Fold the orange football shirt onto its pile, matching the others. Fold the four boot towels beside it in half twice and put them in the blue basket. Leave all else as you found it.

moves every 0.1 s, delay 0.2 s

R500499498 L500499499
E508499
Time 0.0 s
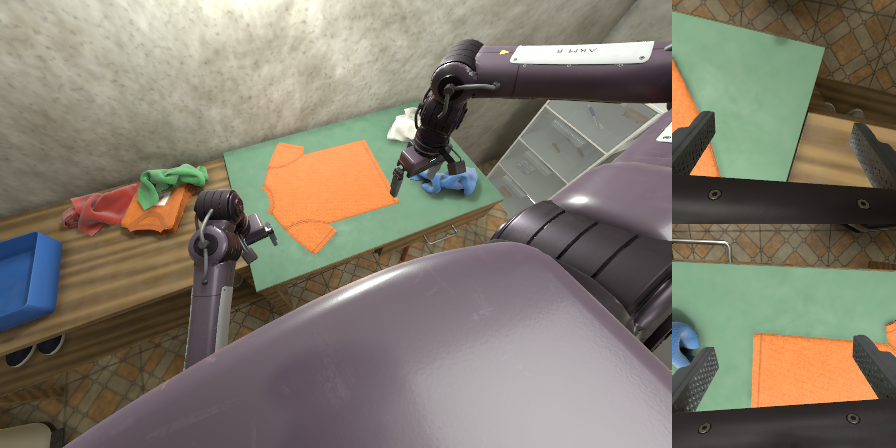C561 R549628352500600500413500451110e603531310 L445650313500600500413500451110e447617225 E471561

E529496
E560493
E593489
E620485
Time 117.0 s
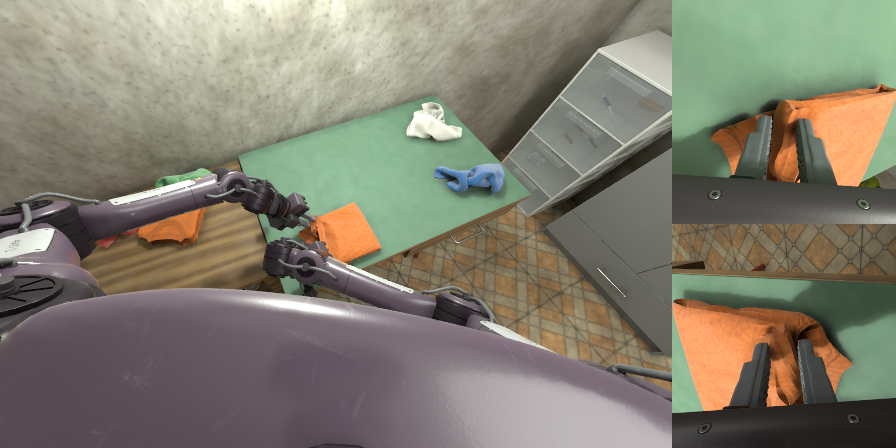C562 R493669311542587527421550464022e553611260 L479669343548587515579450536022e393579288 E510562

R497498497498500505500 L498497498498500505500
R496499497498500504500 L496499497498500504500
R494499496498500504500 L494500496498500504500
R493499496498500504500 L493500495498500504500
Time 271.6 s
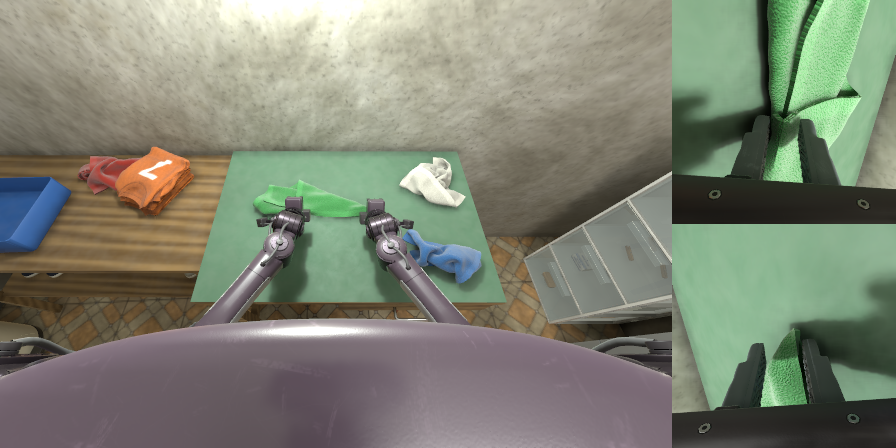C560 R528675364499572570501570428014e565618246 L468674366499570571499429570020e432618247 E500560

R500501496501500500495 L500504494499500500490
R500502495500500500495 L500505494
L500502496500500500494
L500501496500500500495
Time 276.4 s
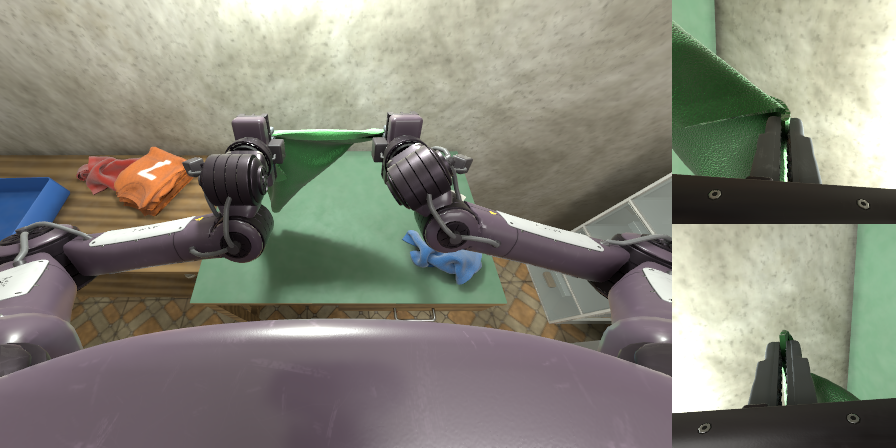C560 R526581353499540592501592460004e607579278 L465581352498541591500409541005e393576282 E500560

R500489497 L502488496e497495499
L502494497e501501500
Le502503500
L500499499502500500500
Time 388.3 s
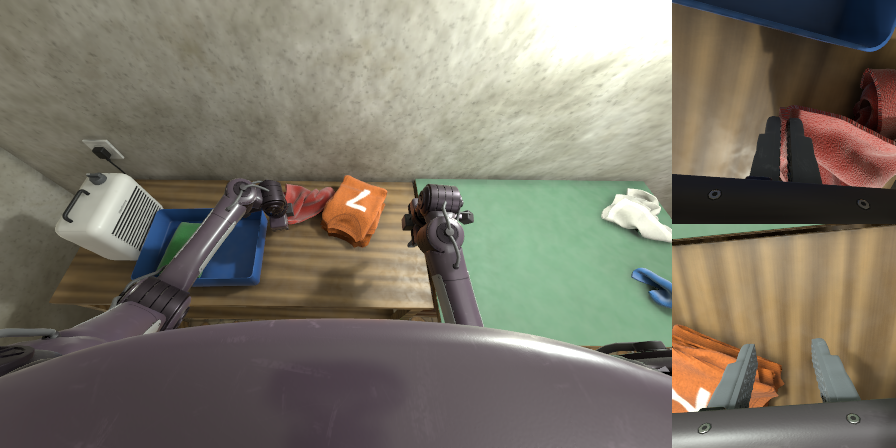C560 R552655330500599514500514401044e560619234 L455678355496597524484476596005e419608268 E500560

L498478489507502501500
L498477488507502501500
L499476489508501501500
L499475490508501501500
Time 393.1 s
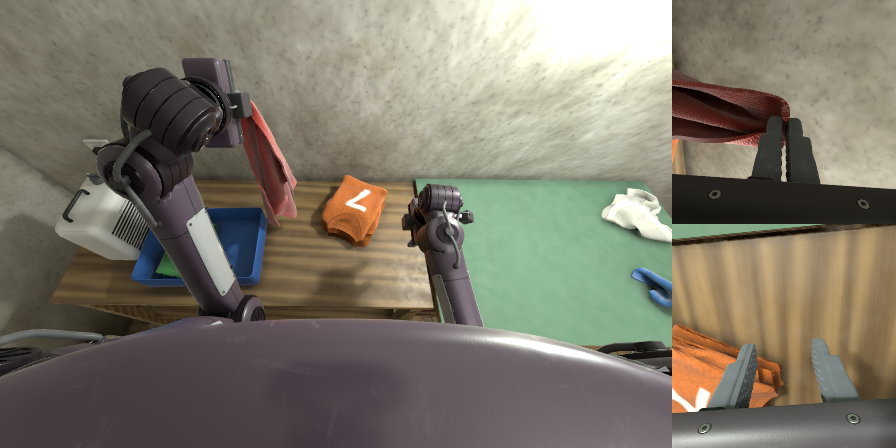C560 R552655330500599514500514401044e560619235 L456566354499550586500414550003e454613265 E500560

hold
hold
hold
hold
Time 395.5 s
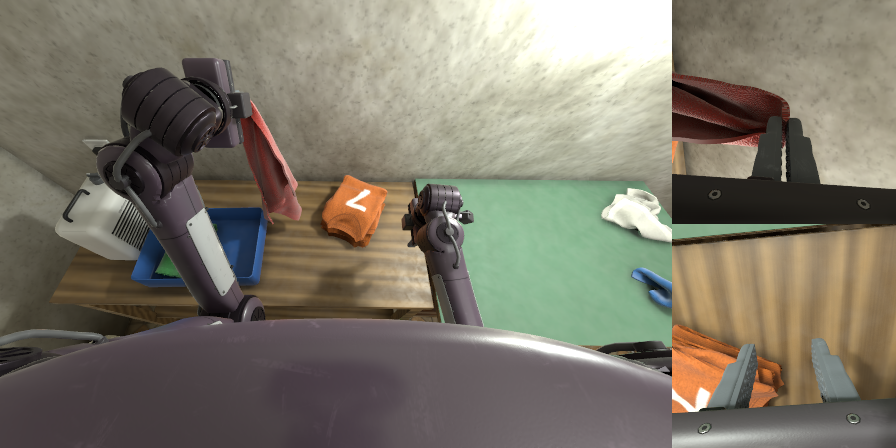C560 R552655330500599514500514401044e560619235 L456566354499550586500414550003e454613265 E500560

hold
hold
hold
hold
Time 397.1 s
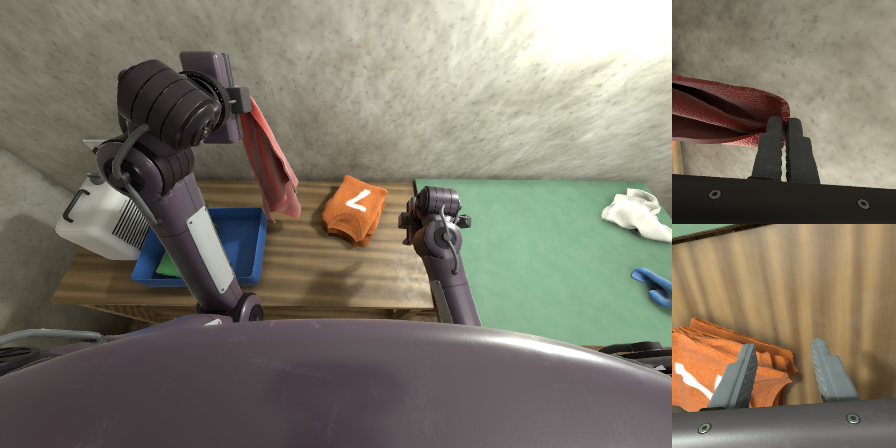C560 R547651332498597524488524404044e560619232 L457563355499550587500413550003e453612267 E500560

R489489501507508504500 L502492500e501497507
R489488501508508504500 L502492500e501497507
R487488502508508505500 L502492500501500500500e500497506
R486487503508508505500 L502492500e499497506
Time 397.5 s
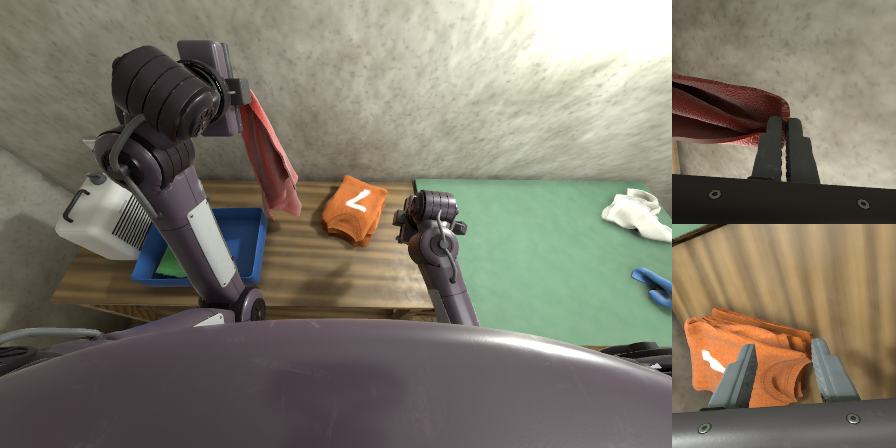C560 R542646333496593536474534409044e562619229 L457560355499550587500413550003e455610270 E500560

R486487502508508505500 L502493501501501500500e499497506
R486487502509508506500 L502494501e499497505
R486487502509508507500 L503494500502500500500e497497505
R485486502509509507500 L503494500e496498505
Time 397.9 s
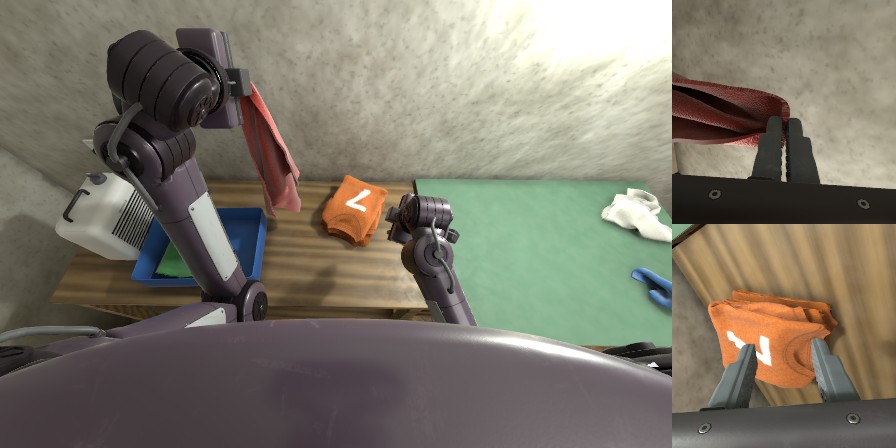C560 R536641334493587548460542419044e564618226 L458558356500549587500413549003e455609272 E500560

R485486503509509507484 L503495501e496498505
R485486503509508508500 L504496502e495498505
R484486503509507508500 L504497502
R484485503509507508500 L504496501501500500500
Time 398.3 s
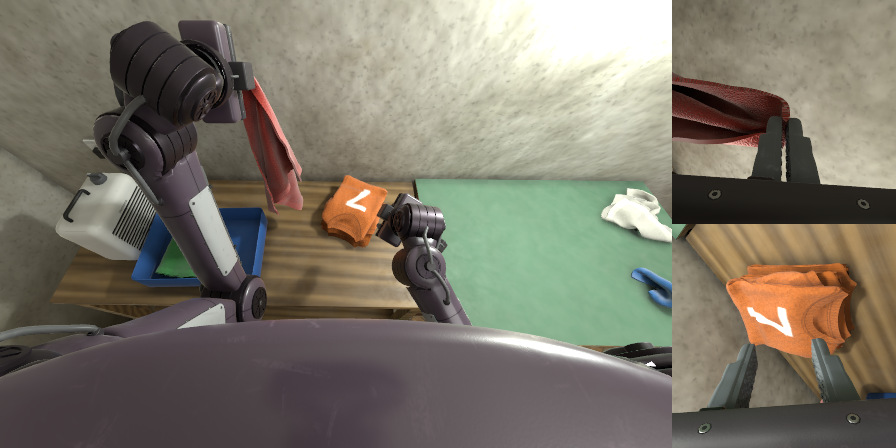C560 R530636336491580559447546429044e566618225 L460556357500548588500412548003e454608274 E500560

R484485503509507509500 L504496501
R484485502509507509500 L505497502
R484485502509507509500 L506497502501500500500
R484485503509506510500 L506496502
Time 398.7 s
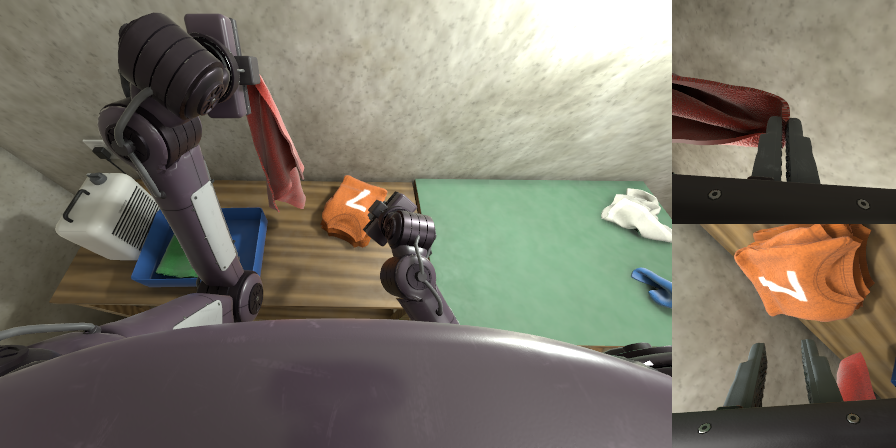C560 R523629337488570570433547442028e564617223 L462555359500548588500412548003e453607276 E500560

R484486503509506510500 L506496502
R485485502509506510500 L507497502
R485486502509505510500 L507497502502500500500
R485486502508504510500 L507497502
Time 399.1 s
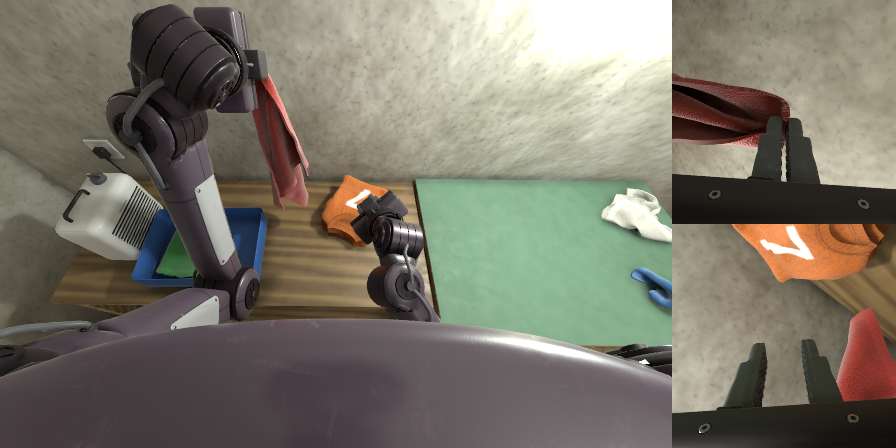C560 R516623339486558580421543455028e559617219 L465554360500548588500412548003e451606278 E500560

R485486502508504510500 L507497502
R486487502508503510500 L507498502
R487487502508503509500 L508498502
R487487502507502509500 L508498503
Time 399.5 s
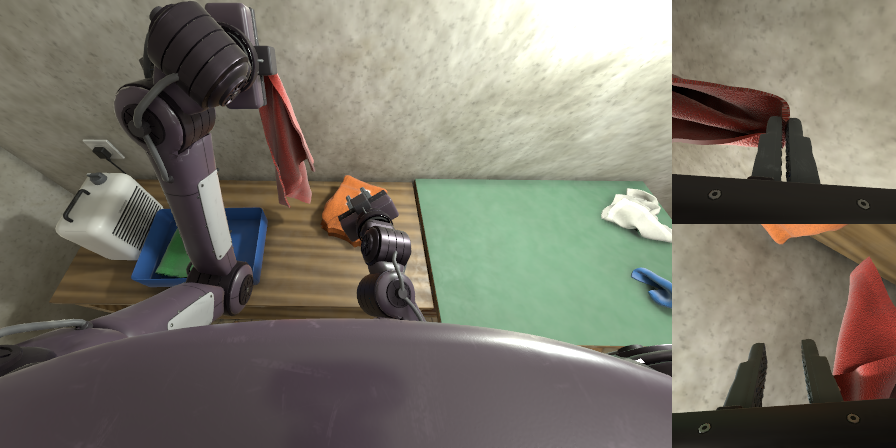C560 R510617341483545588413535465028e556616216 L468553362500546589500411546003e448605280 E500560

R487488502507502509500 L507498503
R487489502506502509500 L507498502501501500500
R488489502506502509500 L507498502
R490489501506501508500 L507498501501500500500
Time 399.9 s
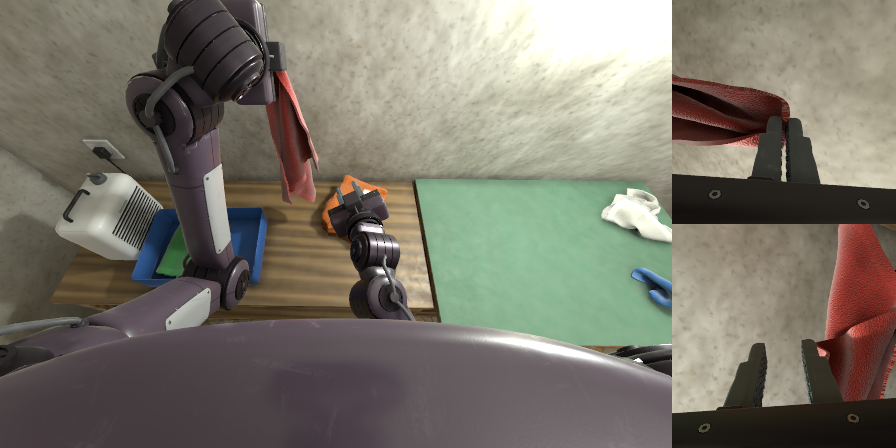C560 R503612342481532593407524472028e554616215 L472553364500546589500411546003e447603282 E500560

R490490501506500507500 L507498501
R491491501505501507500 L507498502501500500500
R491491501504501507500 L506499502
R492492500504500506500 L505499501
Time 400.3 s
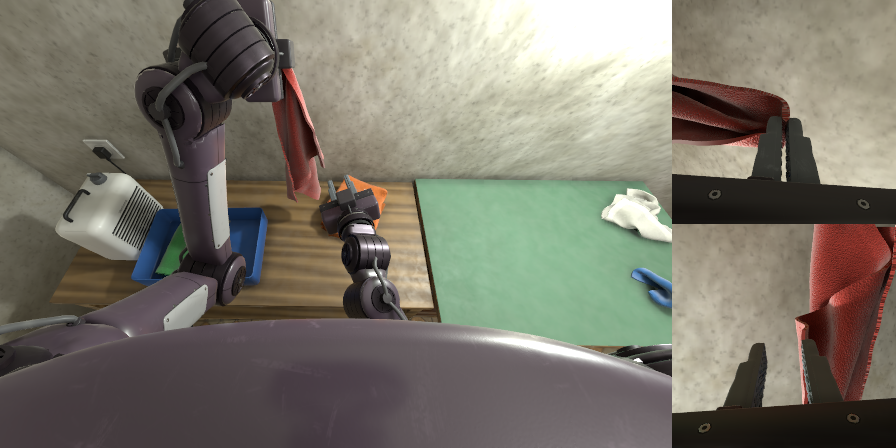C560 R499608343479523595404516475028e552616215 L475553365500546589500411546003e445602284 E500560

R493493500504500505500 L505499500
L504499500501500500500
hold
hold
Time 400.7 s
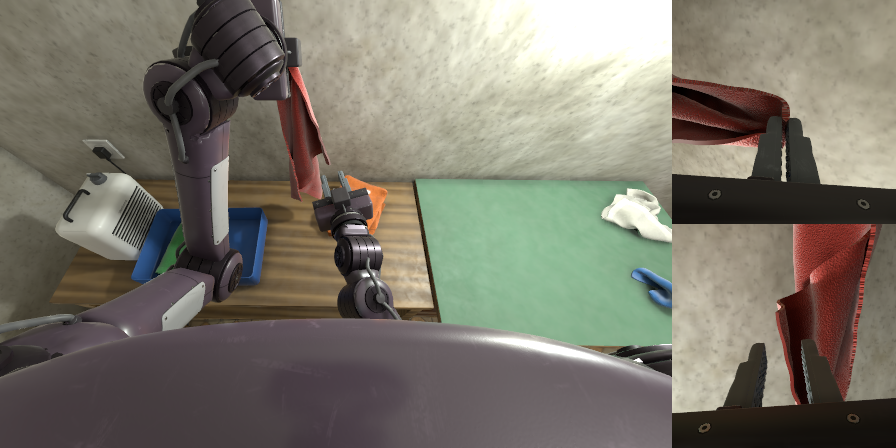C560 R497606344478517596404511476028e551616215 L476553366500545589500411545003e443601285 E500560

R500499499 L500498498
hold
hold
hold
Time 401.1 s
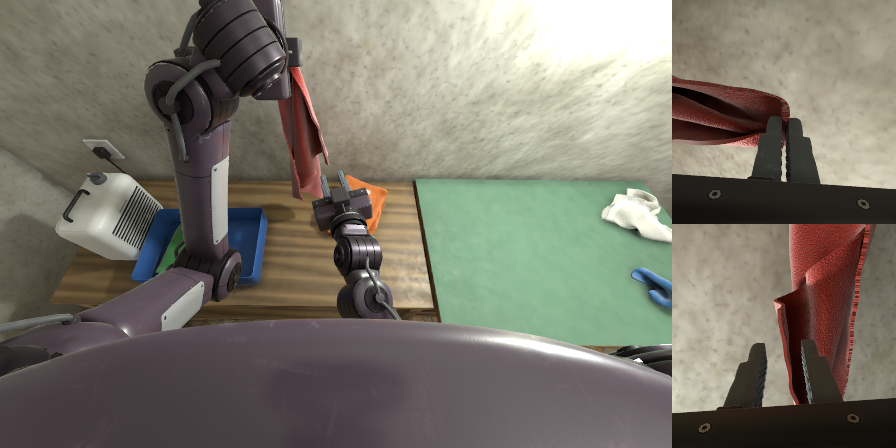C560 R496606344478517596404511476028e551616216 L476553366500545589500411545003e444601285 E500560

hold
hold
hold
hold
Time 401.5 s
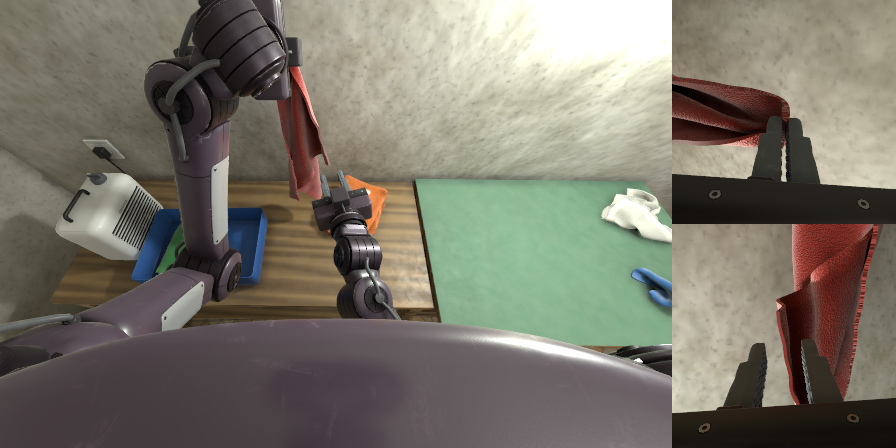C560 R496606344478517596404511476028e551616216 L476553366500545589500411545003e444601285 E500560

hold
hold
hold
hold
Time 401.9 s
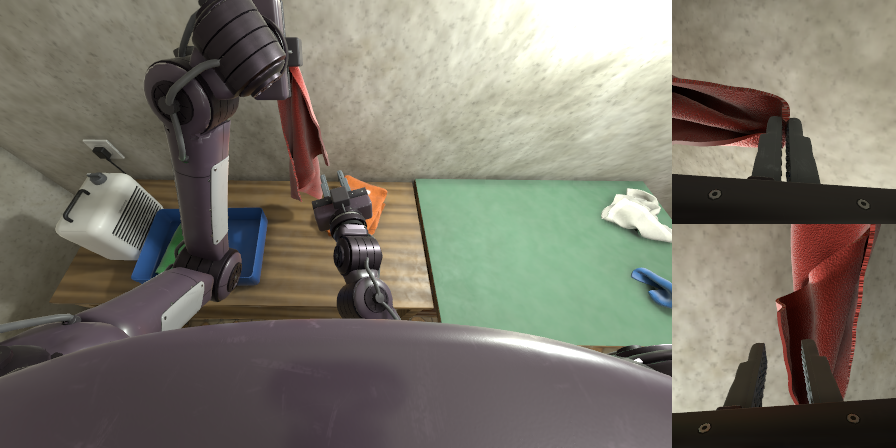C560 R496606344478517596404511476028e551616216 L476553366500545589500411545003e444601285 E500560

hold
hold
hold
hold
hold
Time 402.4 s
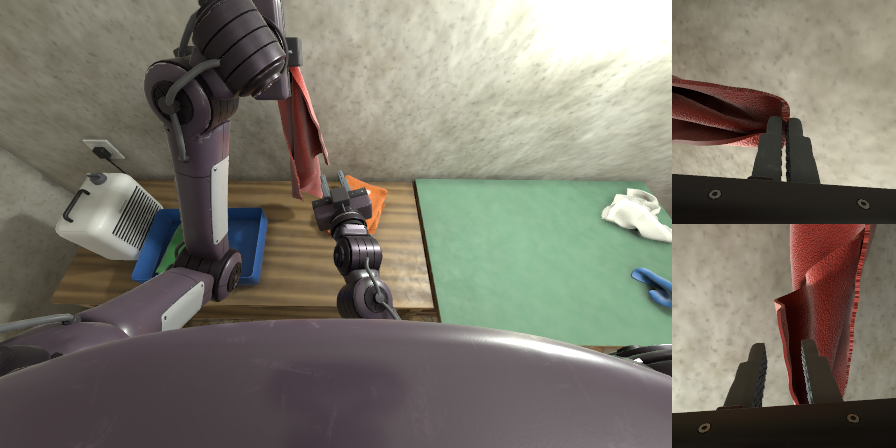C560 R496606344478517596404511476028e551616216 L476553366500545589500411545003e444601285 E500560

hold
hold
hold
hold
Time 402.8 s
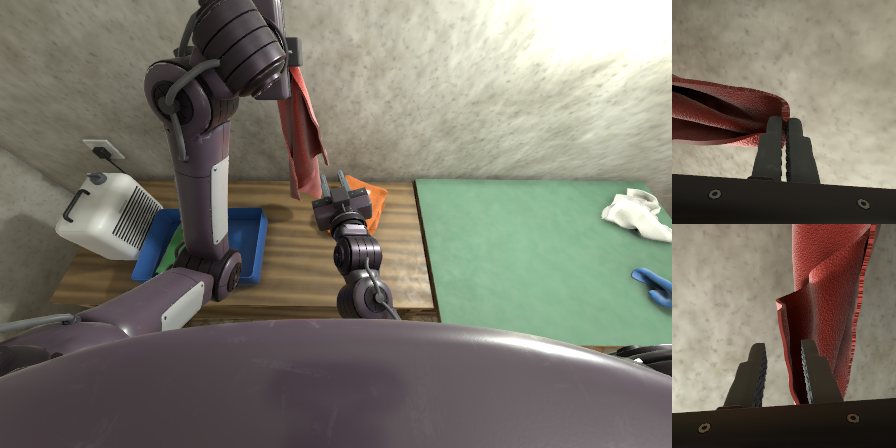C560 R496606344478517596404511476028e551616216 L476553366500545589500411545003e444601285 E500560

hold
hold
hold
hold
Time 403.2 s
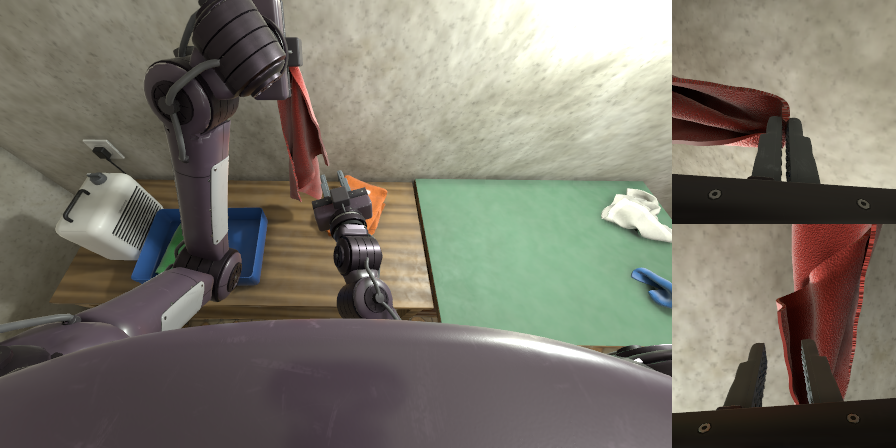C560 R496606344478517596404511476028e551616216 L476553366500545589500411545003e444601285 E500560

hold
hold
hold
hold
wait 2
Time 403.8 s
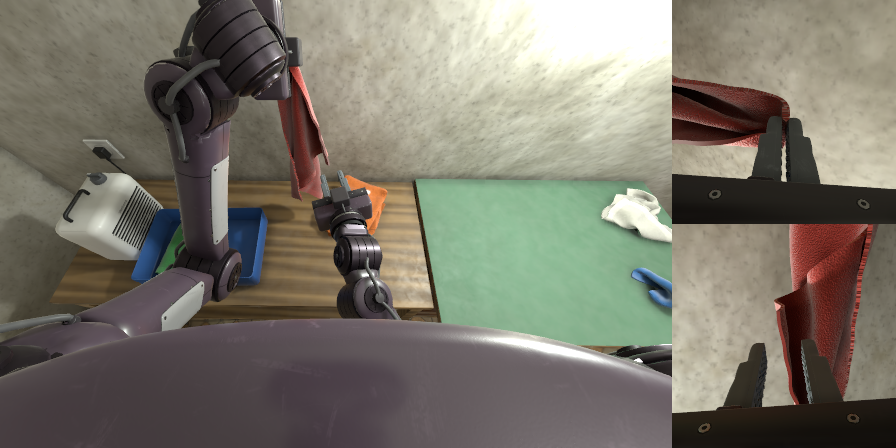C560 R496606344478517596404511476028e551616216 L476553366500545589500411545003e444601285 E500560

hold
R500500503
R499501507
R498501510
R498502512
R497502514 L500499499
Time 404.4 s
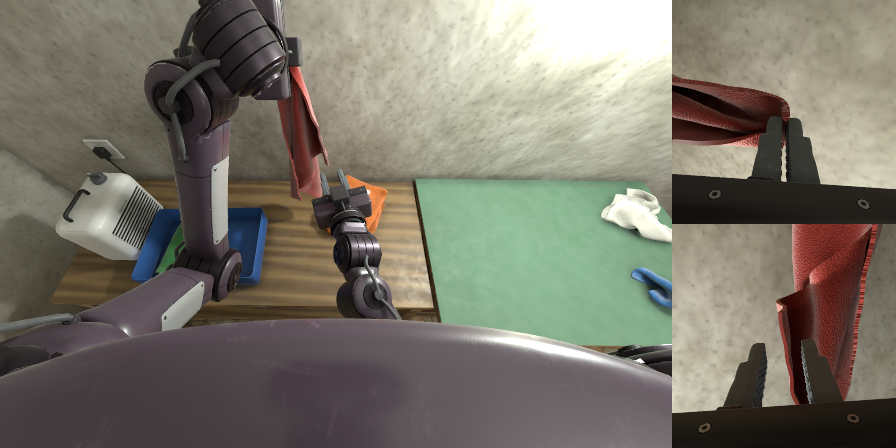C560 R496606347478517596404511476028e550617218 L476553366500545589500411545003e444601285 E500560

R497502514
R497502514
R497502515
R497502515
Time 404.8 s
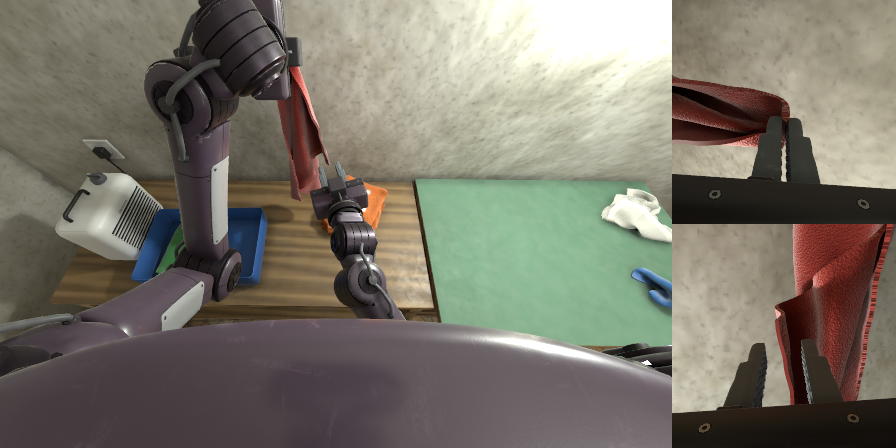C560 R495607353478517596404511476028e548618224 L476553366500545589500411545003e444601285 E500560

R497502514
R497502513
R498501512
R499501510
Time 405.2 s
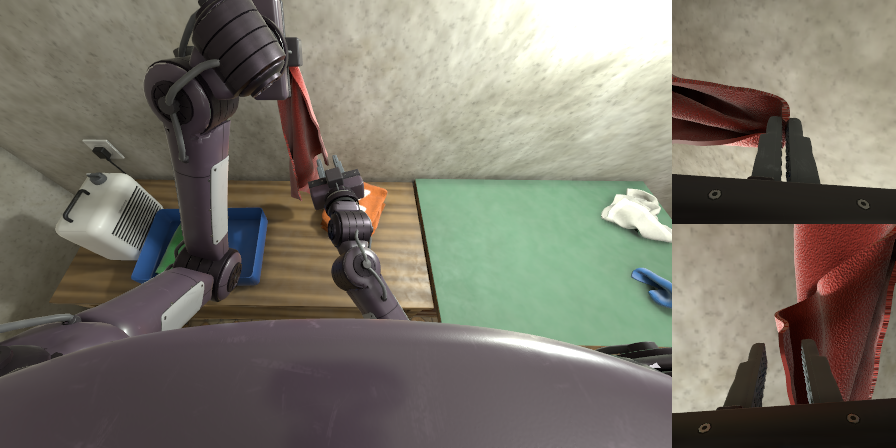C560 R493608360478517596404511476028e545618230 L476553366500545589500411545003e444601285 E500560

R499501508
R499501504
hold
hold
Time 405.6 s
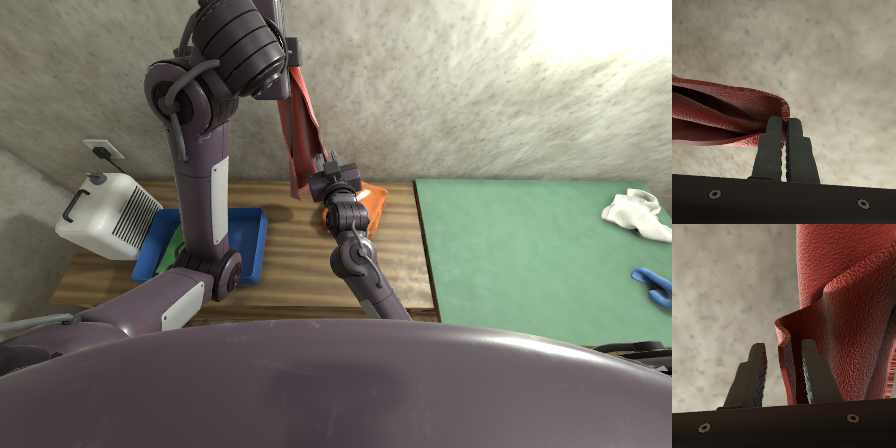C560 R492609364478517596404511476028e544618233 L476553366500545589500411545003e444601285 E500560

R501499498500500500472
hold
hold
R500499499
hold
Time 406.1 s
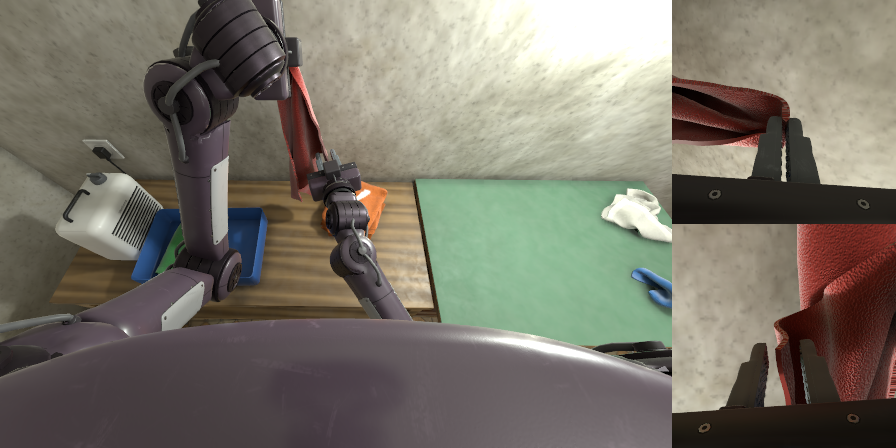C560 R492609364478518596404511476005e544618233 L476553366500545589500411545003e444601285 E500560

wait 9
R501499498
hold
hold
R501499499
hold
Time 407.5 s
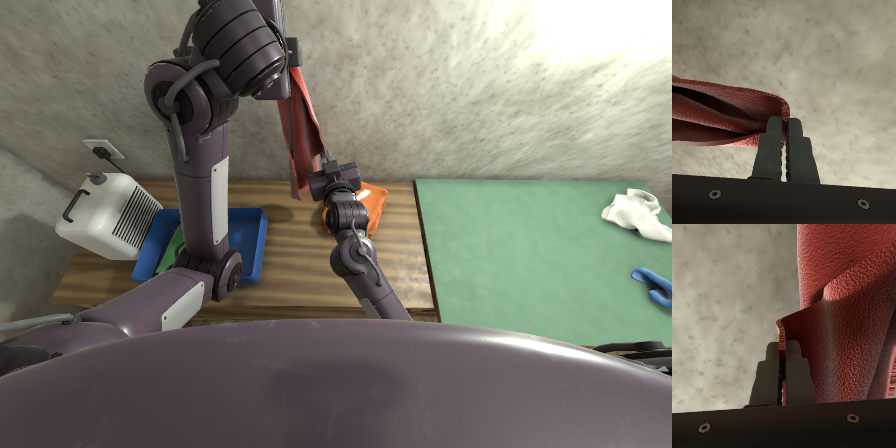C560 R493609364478518596404511476003e544618233 L476553366500545589500411545003e444601285 E500560

hold
Re515502511
Re530503523
Re536502529
Re535499530
Re533495531
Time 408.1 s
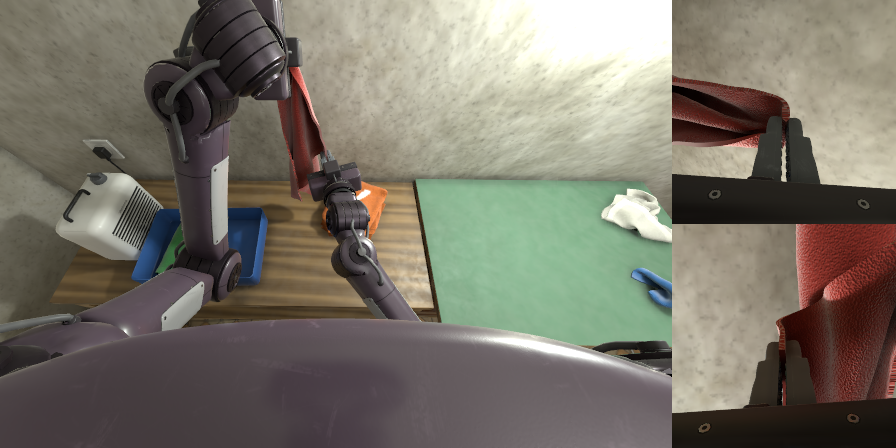C560 R493609364478517596404511476003e555619241 L476553366500545589500411545003e444601285 E500560

Re531492532
Re528489533
Re526487533
Re523485532
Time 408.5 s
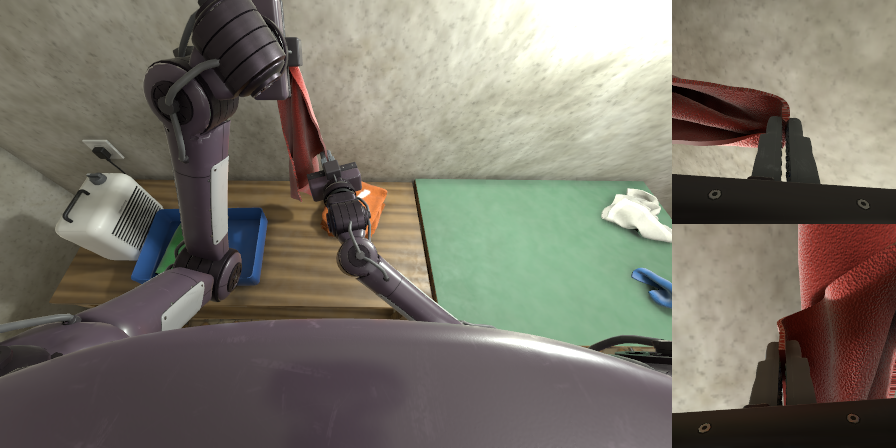C560 R493609364478517596404511476003e568616255 L476553366500545589500411545003e444601285 E500560

Re521483532
R499499499e518480532
Re516479531
R501499498500499499500e512482524 L499499498
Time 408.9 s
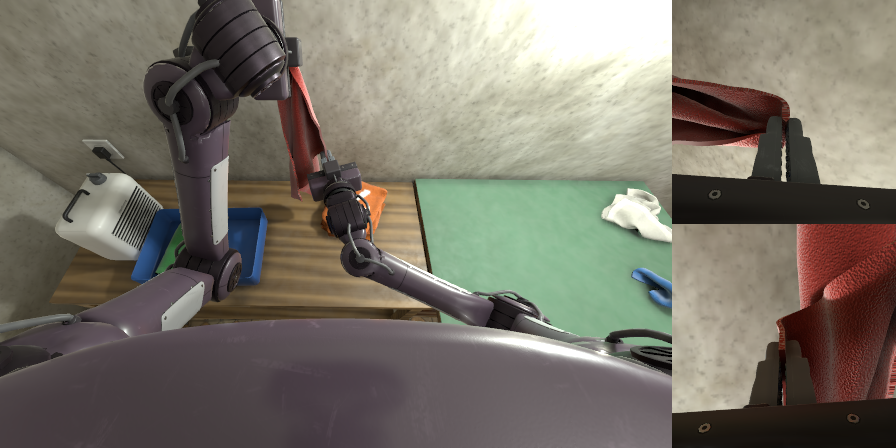C560 R493609364478517596404511476003e578608269 L476553366500545589500411545003e443601285 E500560

R503497498500499497500e508490512 L498500498
R504495498500500495500e504495505 L497501497
R505495498500500494500 L496501497
R505494498500500493500 L494501498500500500500
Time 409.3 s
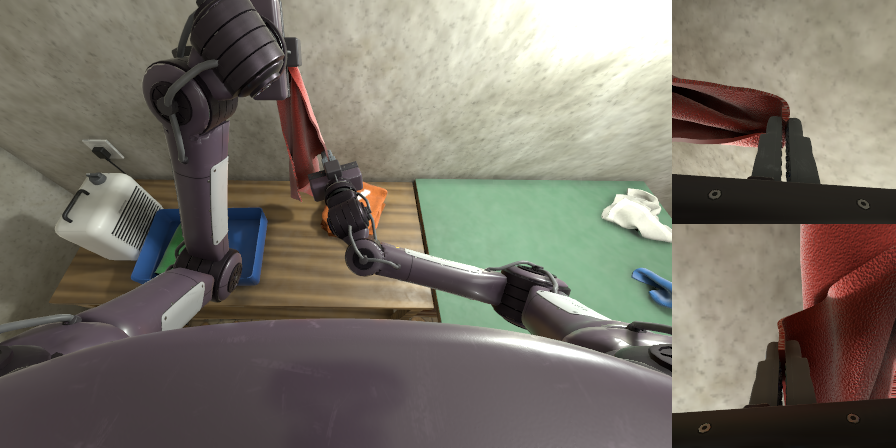C560 R493609364478518596404514475003e582603275 L475553365500545589500411545003e443602284 E500560

R506494498500499492500 L494502498
R506494498500499492500 L495502498
R506493498500500492500 L495502498
R506492498500500491500 L494502497500500500500
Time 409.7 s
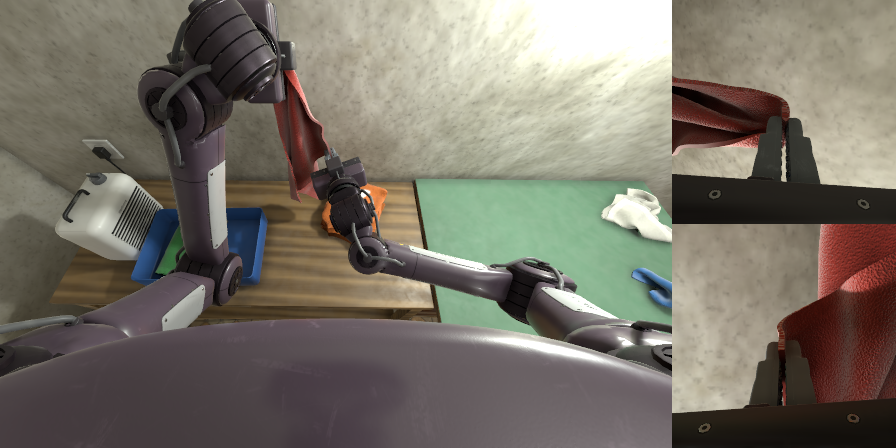C560 R496607364480521596406524475003e584601276 L473554365500546589500411546003e444603283 E500560

R507492498500499490500 L493503497
R507492498499499490500 L493502497
R506492498499499490500 L493502497
R506491498500499490500 L493503497500500500500
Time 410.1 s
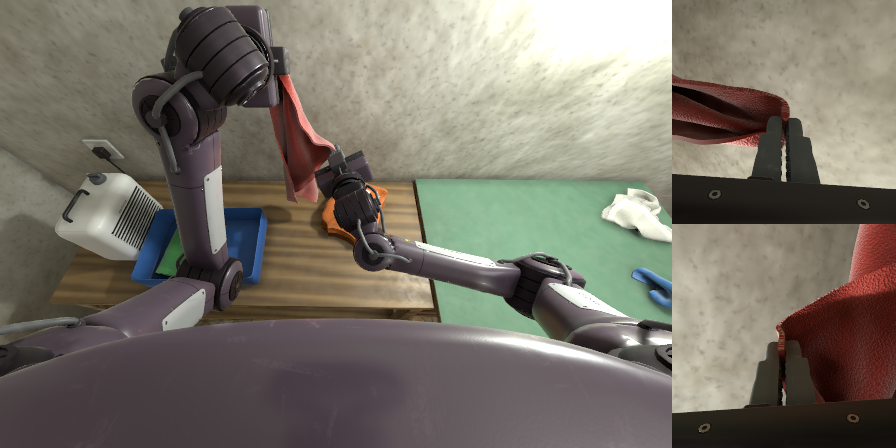C560 R499603363482524595411537474003e586599278 L471556365500546589500411546003e444604281 E500560

R507491497500499490500 L493503498
R507491497499499489500 L493503498500500500500
R507491498499499489500 L492503497
R507490498499498489500e507489507 L492503497
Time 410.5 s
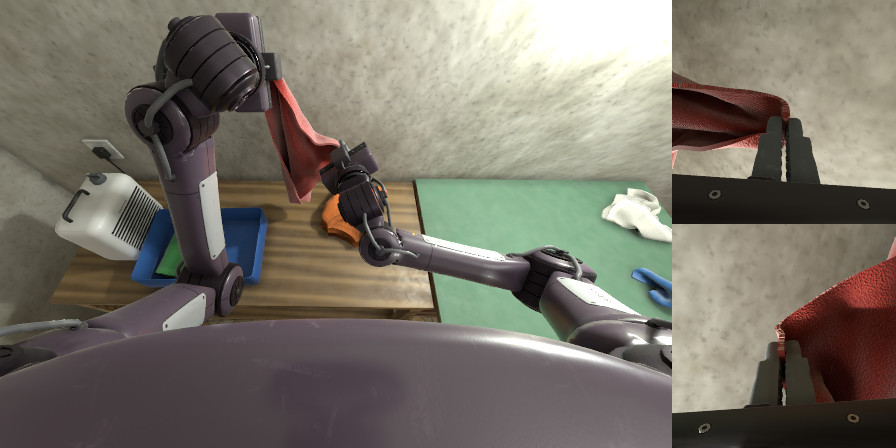C560 R502600363485528595419551472003e588596280 L467558364500547588500412547003e444606278 E500560

R506490497499498489500 L492503497500500500500
R505489497499498488500 L492503497
R504489498498498488500 L492503497
R502488497498498489500 L492503497500500500500
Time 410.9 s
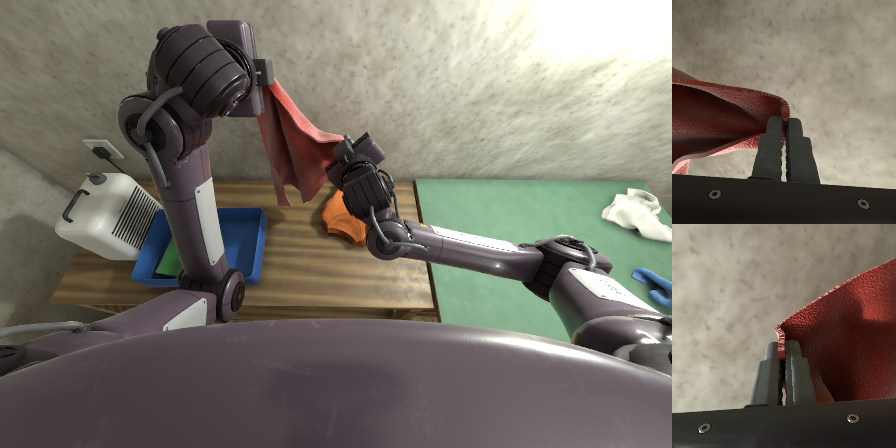C560 R505596363487532594428562469003e591591283 L464559363500547588500412547003e445608276 E500560

R501487497499498489500 L491503497
R501487497499497488500e502490507 L492503497
R501487497498497488500 L492503498500500501500
R501486497498497489500 L492503498
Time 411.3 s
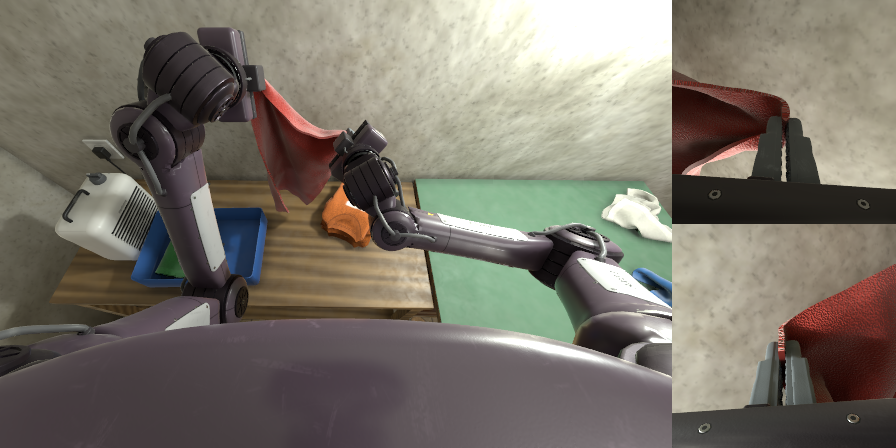C560 R506591362490536593441573465003e592586287 L461561363500548588500412548003e446609273 E500560

R500486497498497489500 L492503497500500500500
R500486497499497489500 L492503497
R499486498499497490500 L493503497500500500500
R499486498498497490500 L492503497
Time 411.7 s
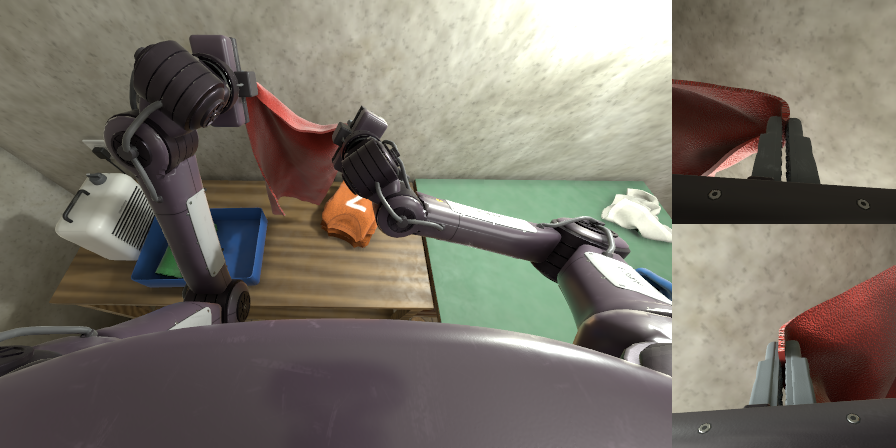C560 R507585362492540591456581460003e591585288 L457563362500548588500412548003e448610271 E500560

R499487497498497490500 L493503497500500500500
R500487497499497490500 L493503497
R499487498499497490500 L493502498500500500500
R499487498498497491500 L494502498
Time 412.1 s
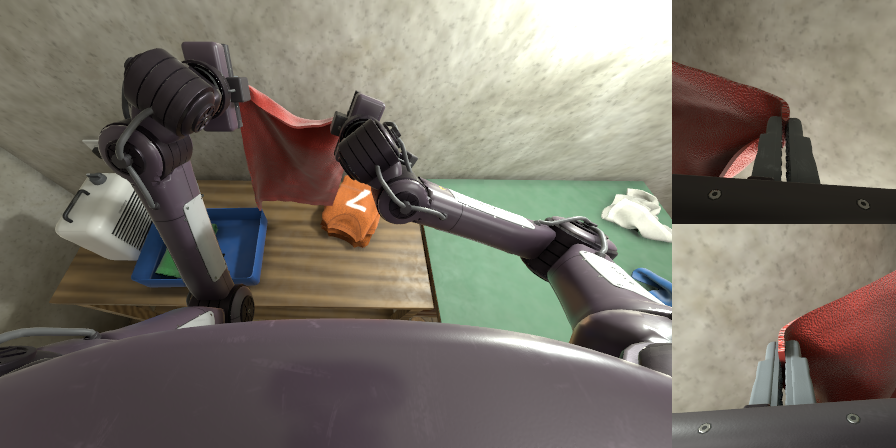C560 R507580361494544590471585457003e588587289 L454565362500549587500413549003e450611269 E500560

R499488498498498492500 L494503498
R499489498498498492500 L494502497500500500500
R499488498499497492500 L494501497
R499489498499497493500 L495502498
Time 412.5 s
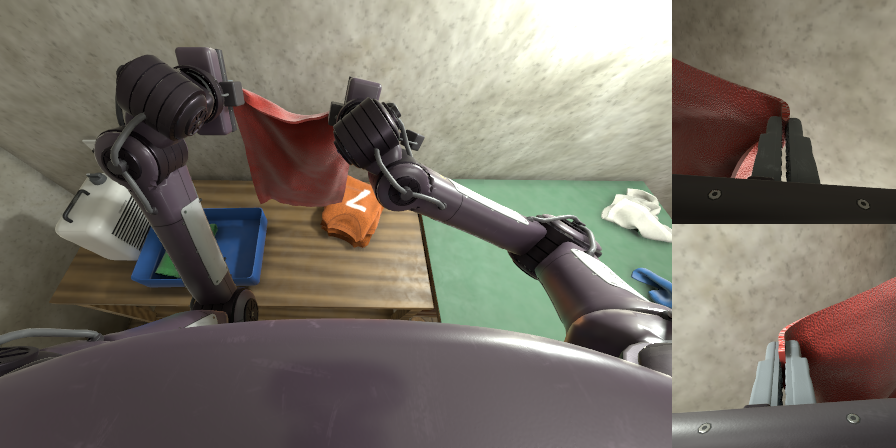C560 R506574361497547588485587453003e584588291 L451566361500549587500413549003e452612267 E500560

R499490498498498493500 L495502498
R499491498498498494500 L495501498
R499491498499498495500 L496501498500500500500
R499494498500498496500 L497500498
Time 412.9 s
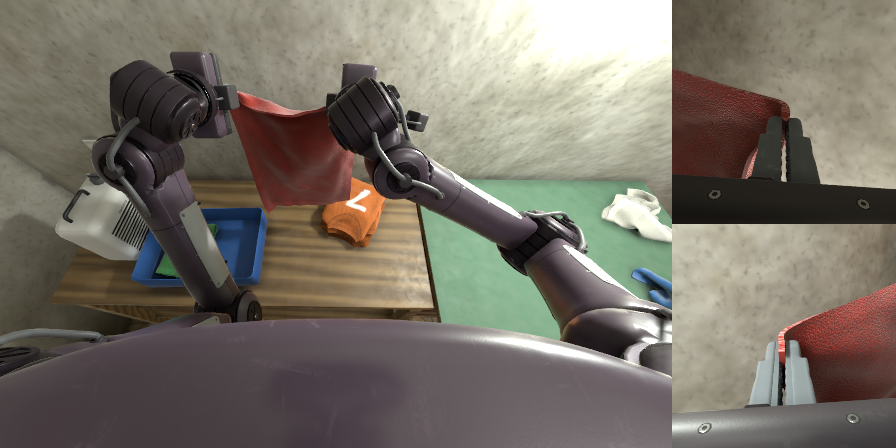C560 R506570361499550587495587450003e580588292 L449568361500549587500413549003e453612266 E500560

L499499498
R500498498500500499500 L500499498
hold
L500499499500500500500
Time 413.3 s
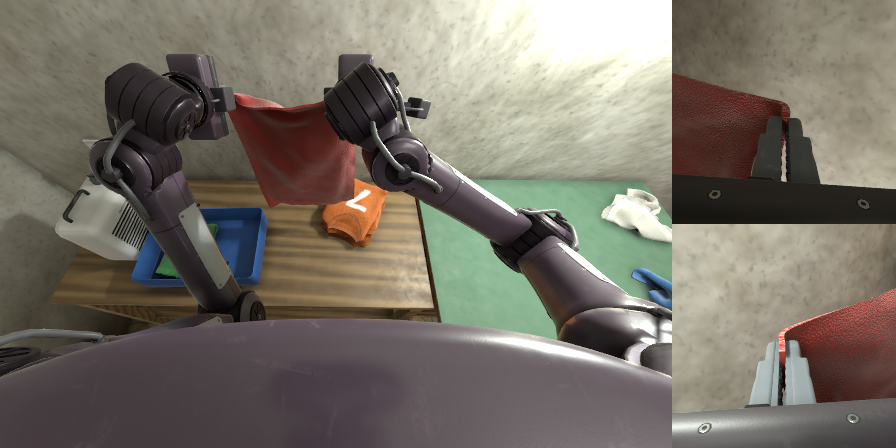C560 R506568361499550586500586450003e579588293 L448568361500550587500413550003e454612266 E500560

R500500499
hold
L500499498
hold
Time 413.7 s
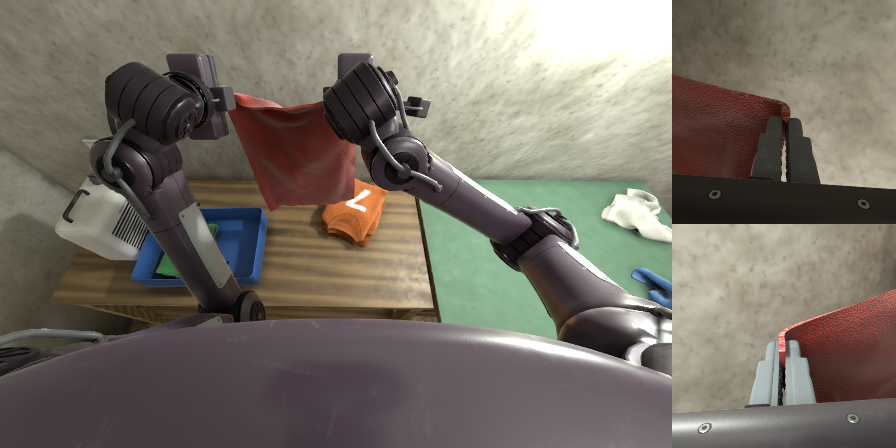C560 R506568361500550586500586450003e579588293 L448568361500550587500413550003e454612266 E500560

hold
hold
hold
hold
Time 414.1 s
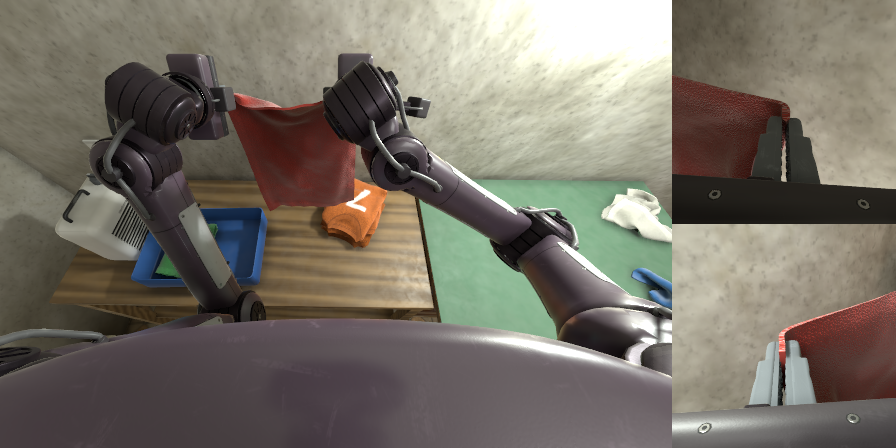C560 R506568361500550586500586450003e579588293 L448568361500550587500413550003e455612266 E500560

hold
hold
hold
hold
